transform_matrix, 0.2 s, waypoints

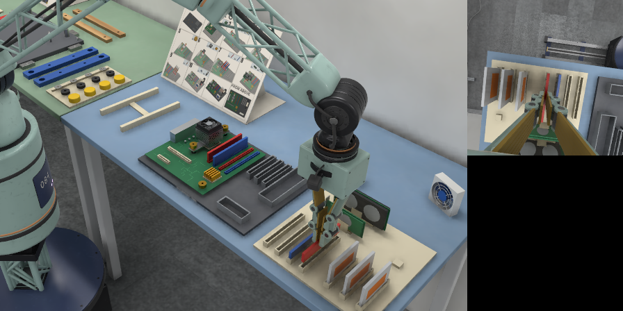R 897 -359 858, 0 0 -100, -71 70 0, 6. Base. Camera 700 -1223 1744, 0 79 -61, 100 1 1
matrix: -0.699 -0.715 0.004 0.897 -0.715 0.699 -0.001 -0.359 -0.002 -0.004 -1.000 0.858; gripper: 0.006
base: 0.000 0.000 0.000

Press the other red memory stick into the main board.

matrix: -0.699 -0.715 0.001 0.886 -0.715 0.699 0.000 -0.342 0.000 -0.001 -1.000 0.880; gripper: 0.000
